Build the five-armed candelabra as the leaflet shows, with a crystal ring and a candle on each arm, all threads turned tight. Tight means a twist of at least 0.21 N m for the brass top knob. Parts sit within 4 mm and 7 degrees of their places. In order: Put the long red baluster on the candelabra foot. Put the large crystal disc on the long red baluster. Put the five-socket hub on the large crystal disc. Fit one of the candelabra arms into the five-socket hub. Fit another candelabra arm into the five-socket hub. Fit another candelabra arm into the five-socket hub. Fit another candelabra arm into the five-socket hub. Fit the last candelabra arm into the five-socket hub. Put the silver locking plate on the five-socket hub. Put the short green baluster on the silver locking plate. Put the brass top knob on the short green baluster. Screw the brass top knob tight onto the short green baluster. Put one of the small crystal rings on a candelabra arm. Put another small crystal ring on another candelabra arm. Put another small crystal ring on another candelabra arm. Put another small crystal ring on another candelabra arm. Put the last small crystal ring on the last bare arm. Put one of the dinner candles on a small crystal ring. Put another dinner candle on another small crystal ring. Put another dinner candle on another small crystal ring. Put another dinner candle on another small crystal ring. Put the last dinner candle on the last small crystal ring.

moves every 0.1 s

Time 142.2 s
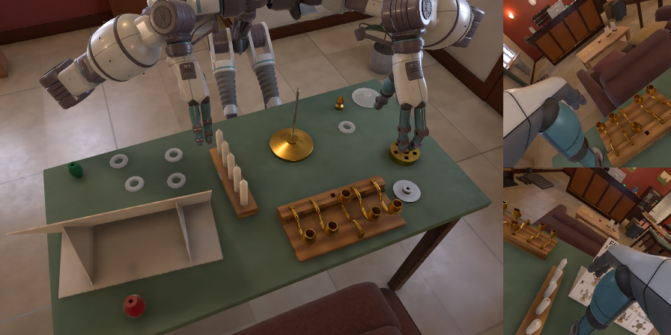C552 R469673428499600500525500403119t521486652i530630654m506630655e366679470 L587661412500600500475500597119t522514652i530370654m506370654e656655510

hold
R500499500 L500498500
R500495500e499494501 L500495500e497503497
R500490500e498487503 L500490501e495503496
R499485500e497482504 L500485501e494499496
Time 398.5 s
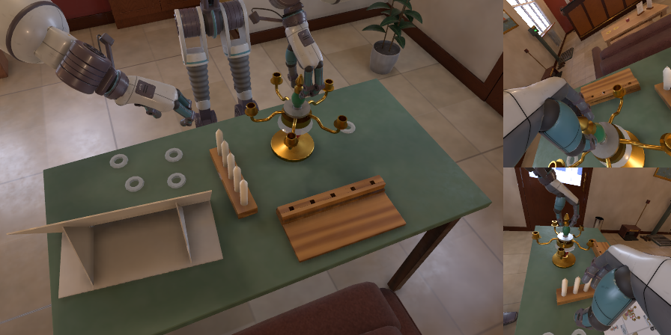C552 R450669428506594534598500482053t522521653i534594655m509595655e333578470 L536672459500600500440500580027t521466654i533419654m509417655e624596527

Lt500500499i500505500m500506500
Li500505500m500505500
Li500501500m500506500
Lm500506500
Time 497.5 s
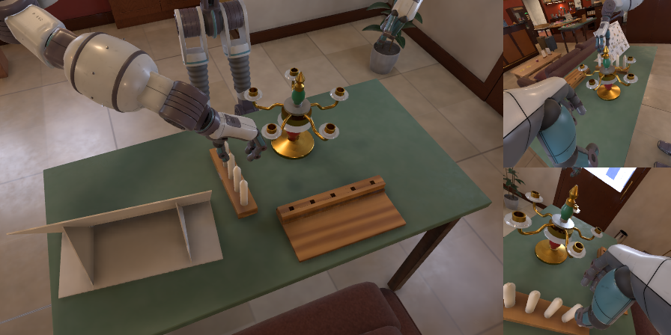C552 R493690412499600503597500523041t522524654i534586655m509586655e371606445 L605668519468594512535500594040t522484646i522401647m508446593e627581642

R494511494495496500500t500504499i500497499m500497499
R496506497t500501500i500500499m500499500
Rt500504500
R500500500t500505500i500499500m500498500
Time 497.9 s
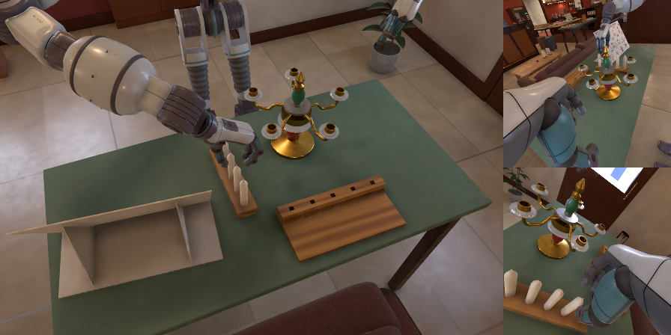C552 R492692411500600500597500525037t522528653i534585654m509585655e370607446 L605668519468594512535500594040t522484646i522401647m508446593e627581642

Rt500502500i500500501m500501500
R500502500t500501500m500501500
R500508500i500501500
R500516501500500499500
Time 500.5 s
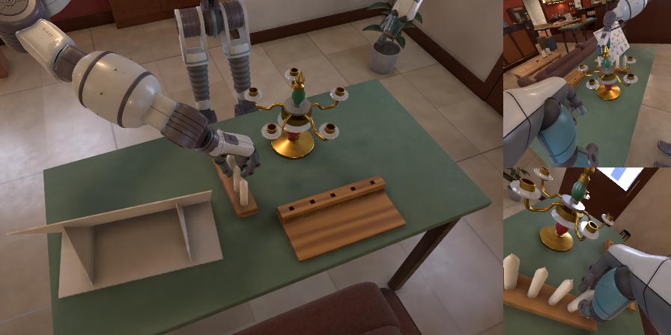C552 R492705411500600500597500525013t522539653i534570655m509575655e372613446 L605668519468594512535500594040t522484646i522401647m508446593e627581642

R500499500t501512497i499495498
R500491500t501512497m500494498
R500482500
R500474500i499495498m499494497
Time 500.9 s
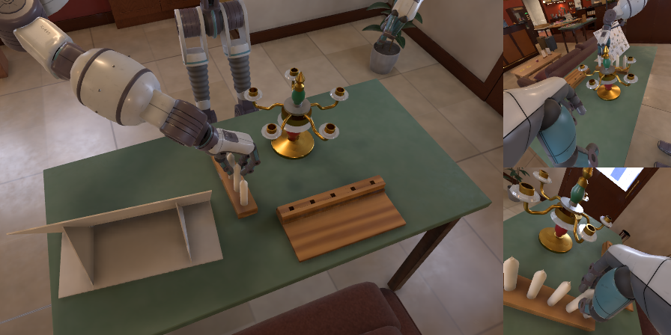C552 R492701411500600499597500525011t522541653i534570654m509574655e371611446 L605668519468594512535500594040t522484646i522401647m508446593e627581642

R500470502m499493497e494485499
R501462501e494481498
R501455501e493478499
R501451501t500513496i499494498e493478499
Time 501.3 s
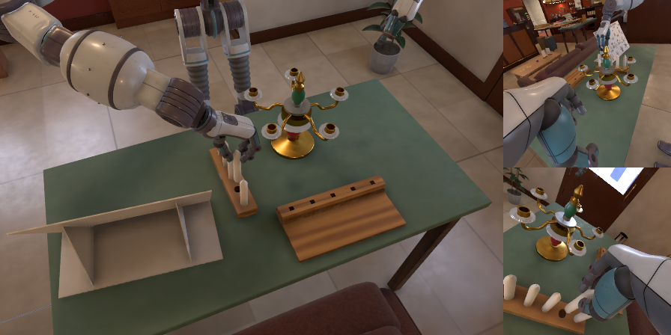C552 R492686411500600499597500525010t522541653i534569654m509574654e369604446 L605668519468594512535500594040t522484646i522401647m508446593e627581642

R501448501m500493497e494477499
R501448502t501515496i498493498m500492497e495478499
R503446502t501516495m500491496e496477500
R510451509501500499500e501480498
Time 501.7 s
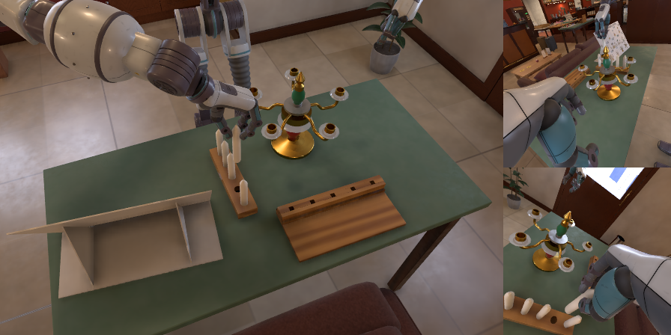C552 R493664412500600499597500525010t522541653i533569654m509574655e366594446 L605668519468594512535500594040t522484646i522401647m508446593e627581642

R517457516e505482496
R527471525502499499500e512488493
R534482531502500499500e517493491
R537493534502500499500e520497490
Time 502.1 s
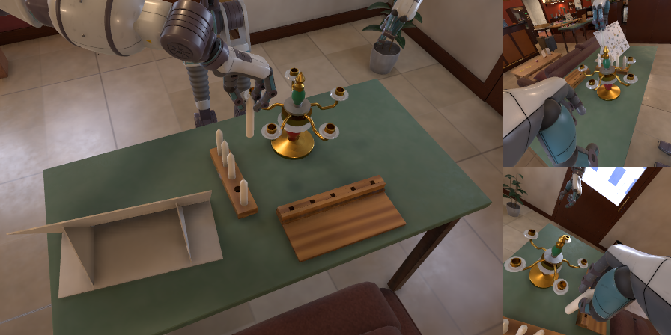C552 R503651422502600501597498525010t522541653i533569654m509574654e370589443 L605668519468594512535500594040t522484646i522401647m508446593e627581642

R536500533502500498500e521500490
R528505526
R519510518
R509514509
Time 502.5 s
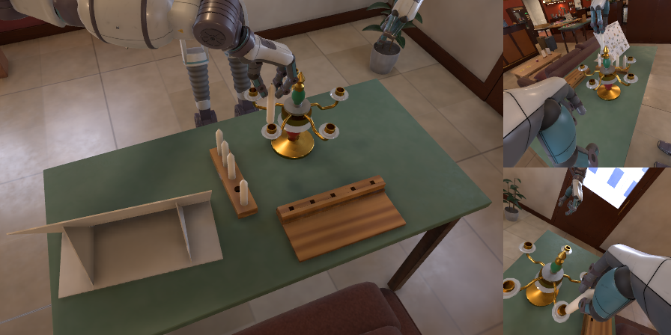C552 R515652433503600502597497525010t522541653i533569654m509574654e378589440 L605668519468594512535500594040t522484646i522401647m508446593e627581642

R503515504
R499510501
R499504500
hold
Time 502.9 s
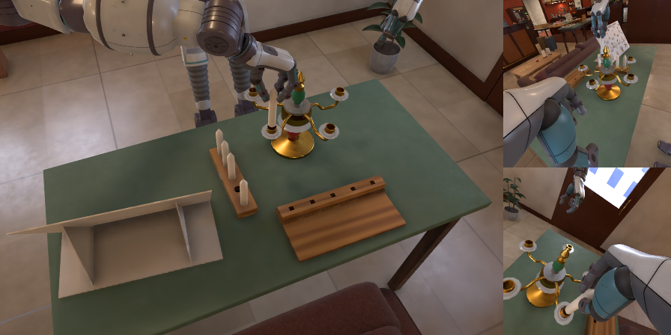C552 R515656434503600503597496525010t522541653i533569654m509574654e378592440 L605668519468594512535500594040t522484646i522401647m508446593e627581642

hold
R499503499501500499500
R498506498502500498500
R498508498502500498500
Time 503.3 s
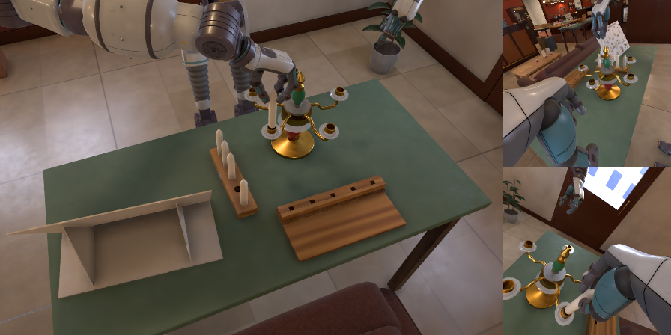C552 R515658434505600504597494525010t522541653i533569654m509574654e378593440 L605669519468594512535500594040t522484646i522401647m508446593e627581642

R499507499
R499506500
R500505501
hold
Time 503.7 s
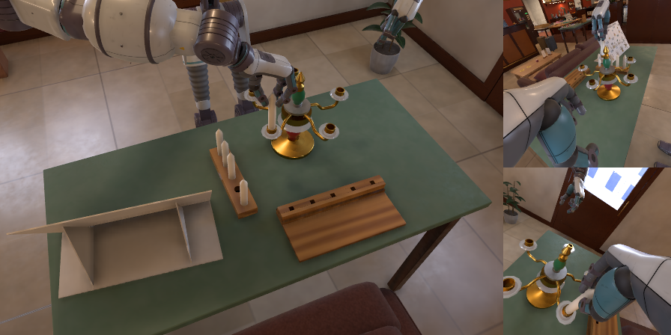C552 R515660434506600505597493525010t522541653i533569654m509574654e377595441 L605668519468594512535500594040t522484646i522401647m508446593e627581642

R500501500
hold
hold
hold
R500504500e501499500
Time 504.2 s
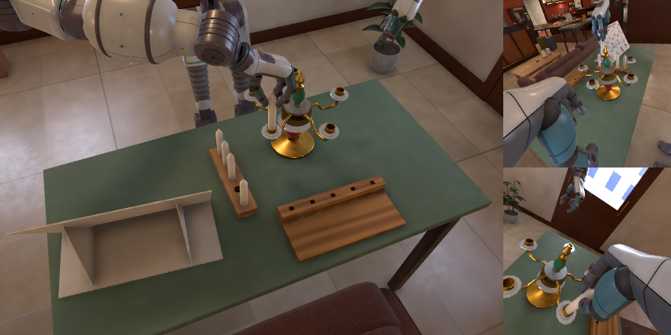C552 R515660434506600505597493525010t522541653i533569654m509574654e377595441 L605668519468594512535500594040t522484646i522401647m508446593e627581642

R500509500e501501500
R500510500e501503500
R500509500e500504500
R500505500
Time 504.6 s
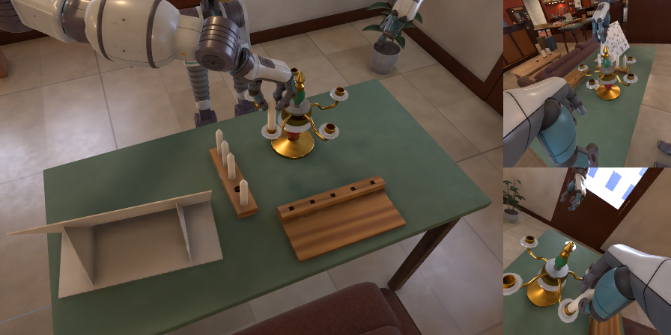C552 R515664434506600505597493525010t522541653i533569654m509574654e378596440 L605669519468594512535500594040t522484646i522401647m508446593e627581642

hold
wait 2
Rt501512497i499495498m499493497
Rt500504499i500498499m500497499
Rt500499500i500501500m500501500
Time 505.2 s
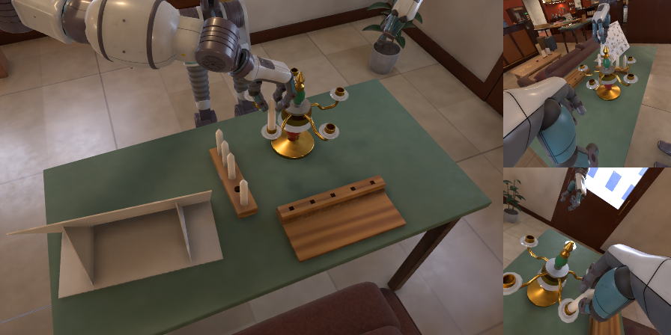C552 R515664434506600505597493525011t521541653i534569654m509575655e378596441 L605668519468594512535500594040t522484646i522401647m508446593e627581642

hold
Rt500499500i500501500m500501500
Ri500501500m500501500
Rt500497500i500503500m500503500
Rt500493500i500510500m500507500
Rt500490500i500515500m500510500
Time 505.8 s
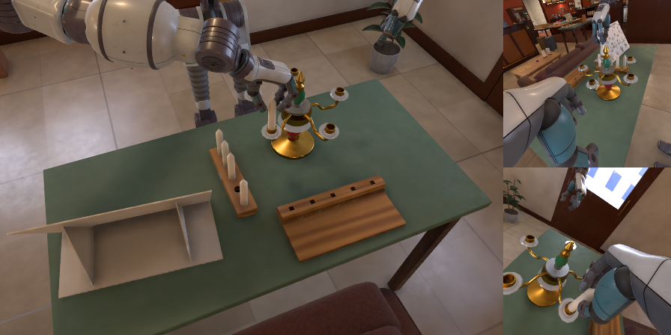C552 R515665434506600505597493525024t521534653i534577654m509581655e378596441 L605668519468594512535500594040t522484646i522401647m508446593e627581642

Rt500493500i500511500m500507500
Rt500497500m500503500
hold
hold
Rt500501500
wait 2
R500498500
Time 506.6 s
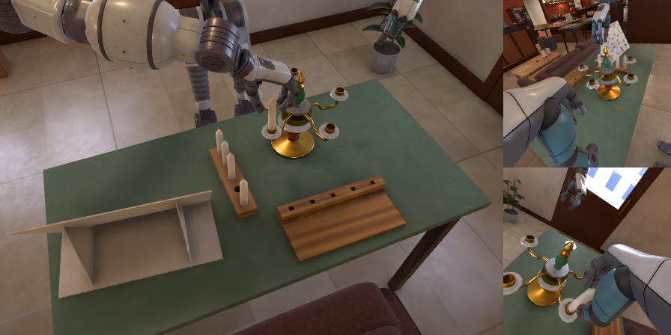C552 R515665434506600505597493525035t521530653i534585654m509586655e378596441 L605668519468594512535500594040t522484646i522401647m508446593e627581642

R500491500
R500482499
R499474499
R497470498e496485501
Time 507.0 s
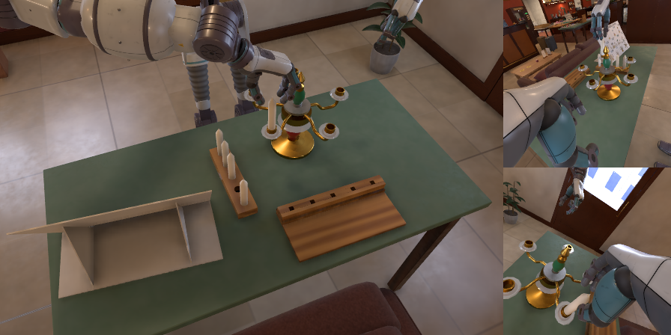C552 R514657434506600505597493525035t521530653i534585654m509586655e377594441 L605668519468594512535500594040t522484646i522401647m508446593e627581642

R489467496e490482503
R479467492499500501500
R467476488499500502500
R460485485498500503500
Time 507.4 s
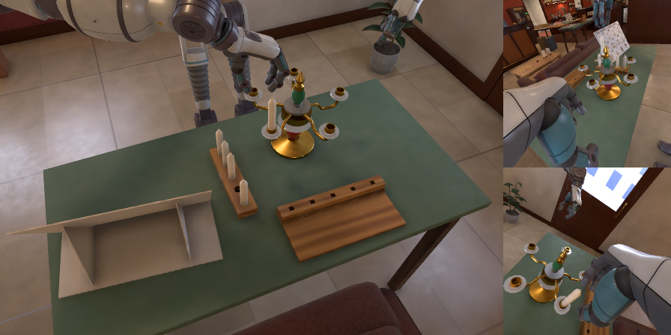C552 R504645429504600503597495525035t521530653i534585654m509586655e370588443 L606668519468594512535500594040t522484646i522401647m508446593e627581642

R462507486499500503500e475499513
R470528489499500502500e482507510
R481544492e490515507
R488550494499500501500e496519504
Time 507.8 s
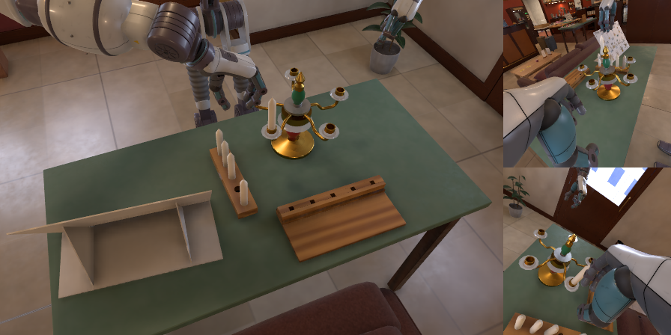C552 R493657425502600502597498525035t521530653i534585654m509586655e362590448 L605668519468594512535500594040t522484646i522401647m508446593e627581642

R492550496e499519503
R491552498500500501500e500520502
R491549497499500501500
R492548497
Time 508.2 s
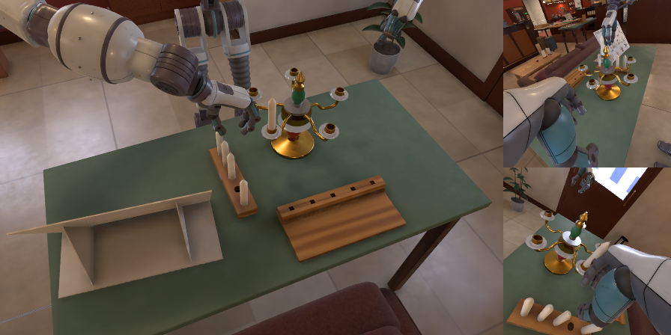C552 R489678424501600501597499525035t521530653i534585654m509586655e361599449 L605668519468594512535500594040t522484646i522401647m508446593e627581642

R493542497
R494534498e502512501
R496525499
R498518499499500501500
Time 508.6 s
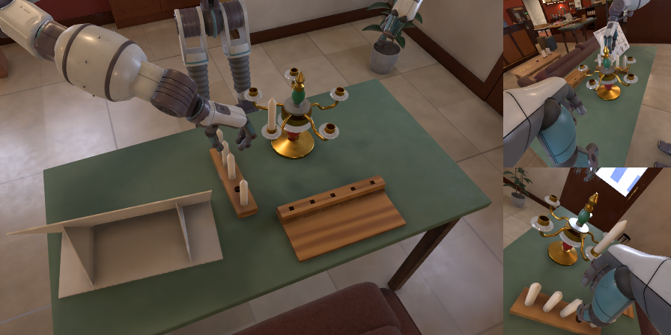C552 R487691423500600501597499525035t521530653i534585654m509586655e362605449 L605668519468594512535500594040t522484646i522401647m508446593e627581642

R499510500
hold
hold
hold
R500508500
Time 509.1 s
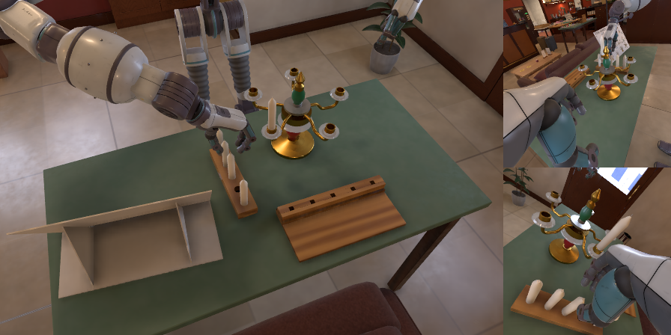C552 R487693423500600500597500525035t521530653i534585654m509586655e362606449 L605668519468594512535500594040t522484646i522401647m508446593e627581642

R500516500
R500522500
R499521500
R499519500
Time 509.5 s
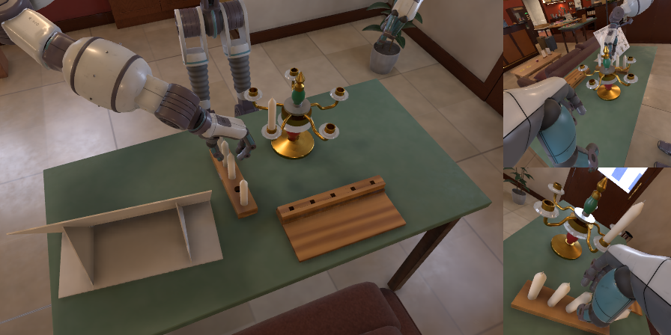C552 R487702423500600500597500525035t521530653i534585654m509586655e364610450 L605668519468594512535500594040t522484646i522401647m508446593e627581642

R500514500
R500508500
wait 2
Rt500501500i500499500m500498500
Rt500504500i500495500m500495500
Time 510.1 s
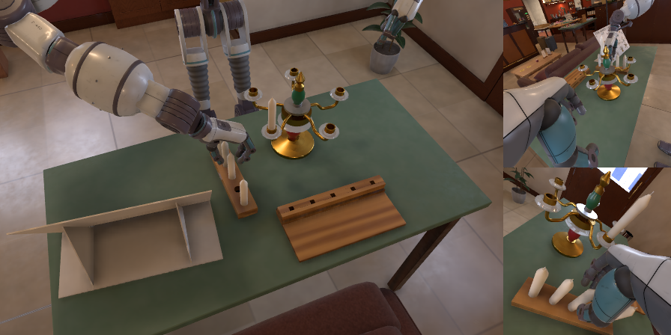C552 R487705423500600500597500525034t521531653i534585654m509586655e364612450 L605668519468594512535500594040t522484646i522401647m508446593e627581642

Rt500504500m500495500
Rt500504500i500495500m500494500
Rt500503500i500495500m500494500
Rt500503500i500495500m500494500
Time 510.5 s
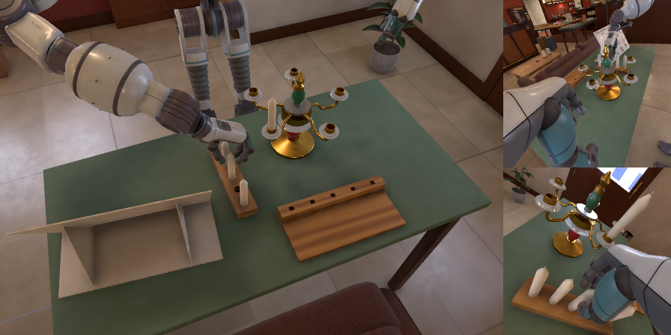C552 R487705423500600500597500525023t521535653i534579655m509578655e364612450 L605668519468594512535500594040t522484646i522401647m508446593e627581642

Rt500504500i500495500m500494500
Rt500504500i500495500m500494500
Rt500499500i500495500m500499499
Ri500495500m500500499
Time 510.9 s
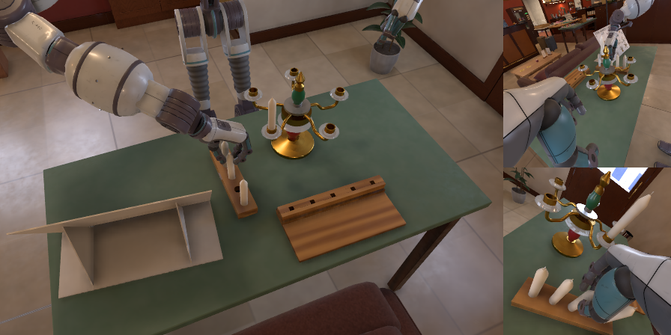C552 R487704423500600500597500525015t522537653i534572655m509573655e364612450 L605668519468594512535500594040t522484646i522401647m508446593e627581642

Ri500495500
Ri500495500
Rt500502500i500498500
Rt500508499i499498499m500497499
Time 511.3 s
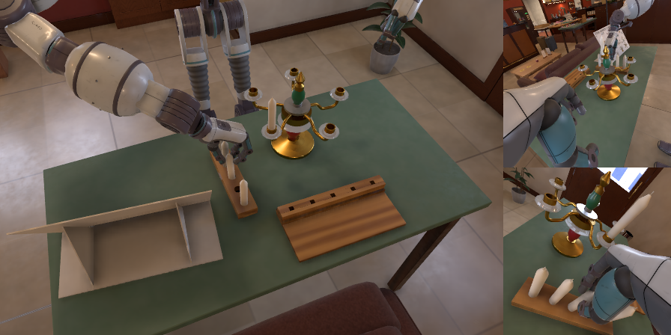C552 R487705423500600500597500525014t521536653i534568655m509574654e364612450 L605668519468594512535500594040t522484646i522401647m508446593e627581642

Rt501512497i499497498m500495498
Rt501509498m500496498
R501499500t501509498i499496498m499495498
R501491500t501510497i499495498m499494497e499493499
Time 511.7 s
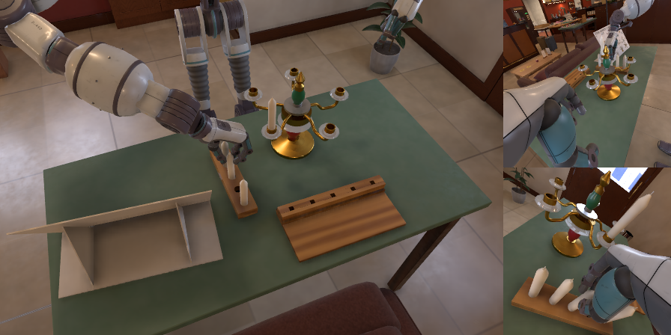C552 R487705423500600500597500525011t522539653i534568654m509574654e364612450 L605668519468594512535500594040t522484646i522401647m508446593e627581642

R500481500e497488499
R501471499t501511497i499494498m500493498e496486499
R504468498e498486498
R510460493e503484495
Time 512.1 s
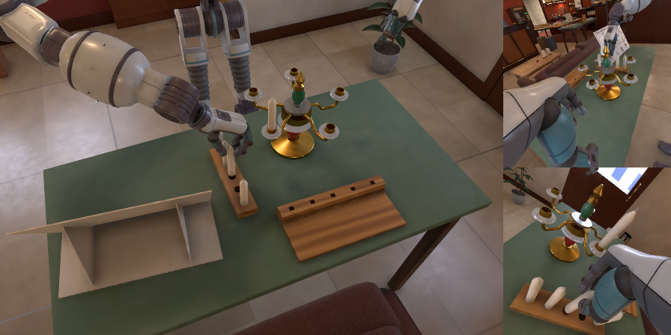C552 R488694422500600500597500525010t522539653i534567654m509573655e363606449 L605668519468594512535500594040t522484646i522401647m508446593e627581642

R515455488e508482492
R519452486t501512497e512481490
R520451486t500511497e514481489
R523449488e517480488
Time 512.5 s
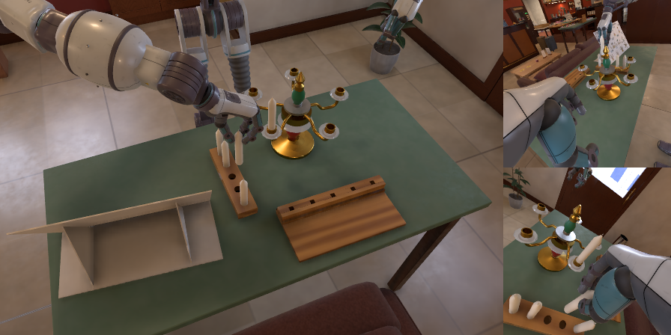C552 R495674417500600500597500525010t522539653i534567654m509573655e368599445 L605668519468594512535500594040t522484646i522401647m508446593e627581642

R525452491e520480488
R532455497e525481487
R538460502e529482486
R545471512e534485485
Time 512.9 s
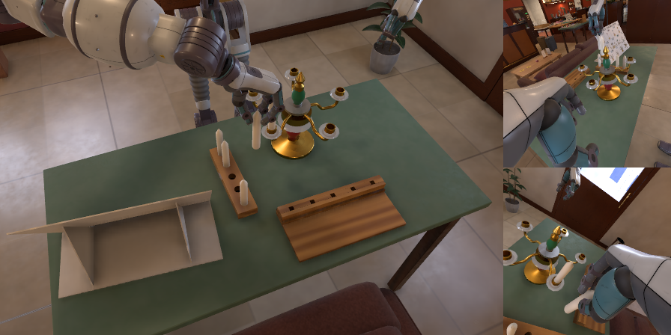C552 R508656415500600500597500525010t521539653i534567654m509573655e378591440 L605668519468594512535500594040t522484646i522401647m508446593e627581642

R548480518500500501500e537488486
R549488523e539490488
R549494527e539493489
R549499529499500500500t501512497m500492496e540494490
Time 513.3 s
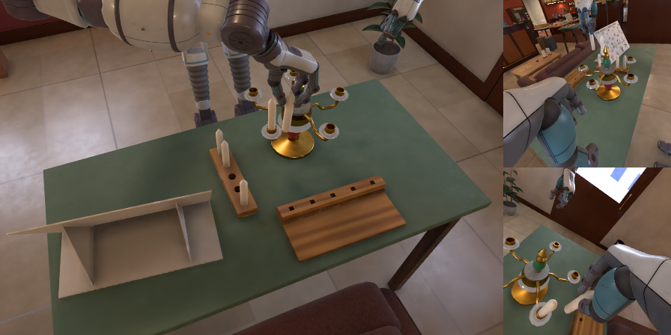C552 R528650425498600500597502525010t521539653i534567654m509573655e394586435 L605668519468594512535500594040t522484646i522401647m508446593e627581642

R548500530t501514496e542495492
R548498529499500500500t501515496i498493498m499491496e543494494
R547499531t501516496e544495495
R545502534500500501500m499490496e543496496
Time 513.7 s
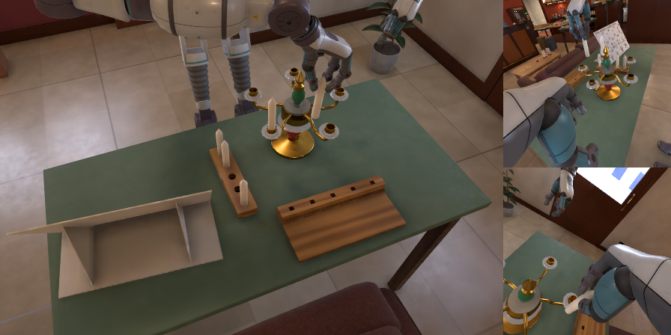C552 R547650438497600499597503525010t521540653i534567654m509573654e413584432 L605668519468594513535500594040t522484646i522401647m508446593e627581642

R542500537t501516495e542494498
R537498542499500500500e537492500
R530500547e533492502
R524501550e530492502
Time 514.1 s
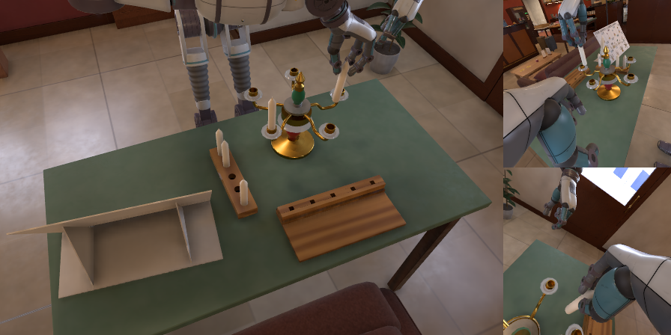C552 R563650455496600499597505525010t522540653i533567654m509573655e429581432 L605669519468594513535500594040t522484646i522401647m508446593e627581642

R520500549500500500500
R516505543
R512510533t501514496i499494498m499491496
R506515520500500500500t501512497i499495498m500492496
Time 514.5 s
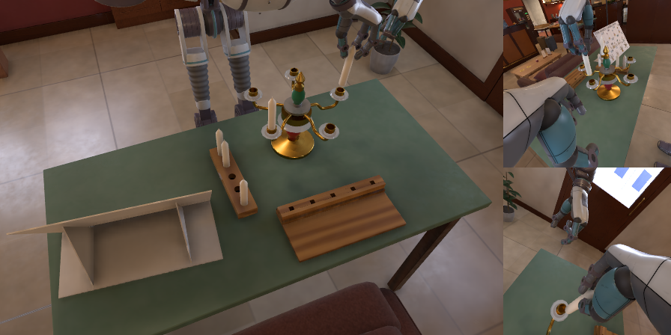C552 R569652473495600498597505525010t522540653i534567655m509573655e440579434 L605668519468594512535500594040t522484646i522401647m508446593e627581642

R502515508t500510497
R500509501i499496498
Rm499493497
Rt501512497
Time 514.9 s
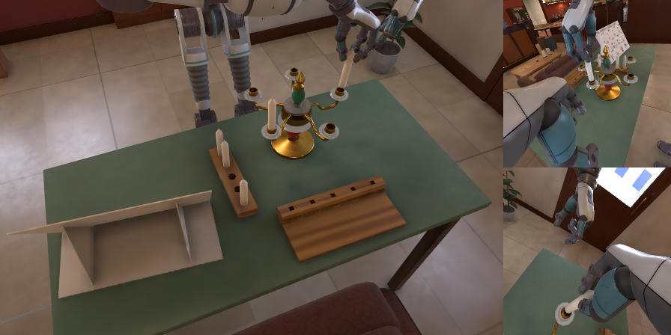C552 R570656475495600498597505525010t521539653i534566654m509573654e441582434 L605668519468594512535500594040t522484646i522401647m508446593e627581642

hold
R500501500
R500504499499500500500
R499507499498499501500e503497501
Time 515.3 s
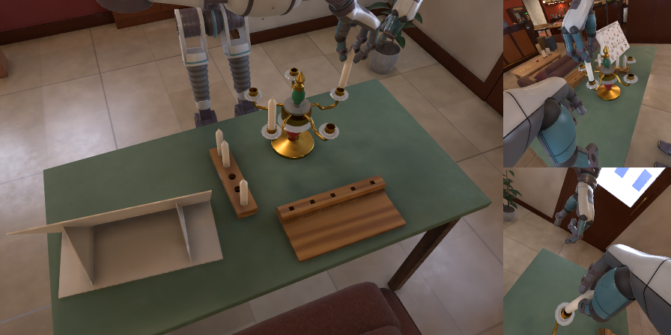C552 R570657475495600498597505525010t522539653i534567654m509573654e441582434 L605668519468594512535500594040t522484646i522401647m508446593e627581642

R499508499
R500506499499500501500
R500507500
R500505500
